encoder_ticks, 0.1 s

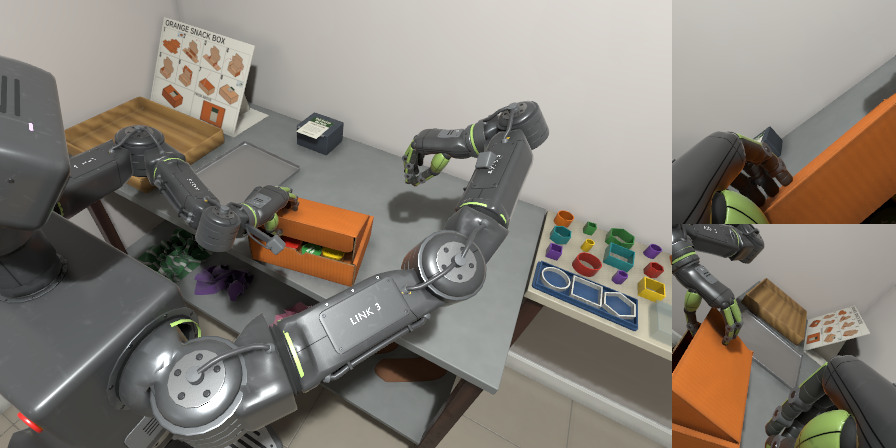R joints 96 35 -69 36 -55 101 105, 579 -259 1098, 0 25 -97, 2 97 25, 0, tips 15 40 125, 21 51 126, 4 50 125, -13 51 122, -27 53 109. L joints 82 12 -94 122 16 -110 100, 456 -24 962, 48 2 -88, -88 -3 -48, 49, tips 15 -14 124, 22 -78 125, 3 -77 125, -12 -74 121, -27 -73 109. Torso joints 381. Base. Camera -41 -400 1564, 64 32 -70, 49 -87 6
3143,2444,1266,2458,1426,3197,3242,0,15,40,125,21,51,126,4,50,125,-13,51,122,-27,53,109,2977,2187,976,3437,2232,796,3191,49,15,-14,124,22,-78,125,3,-77,125,-12,-74,121,-27,-73,109,381,0,0,2048

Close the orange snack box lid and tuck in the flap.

3144,2443,1266,2458,1426,3196,3242,0,17,63,114,19,37,120,4,44,121,-13,51,122,-27,53,109,2981,2194,1031,3425,2341,813,3170,58,14,-11,124,21,-83,125,4,-83,125,-12,-81,121,-27,-81,109,380,0,0,2048
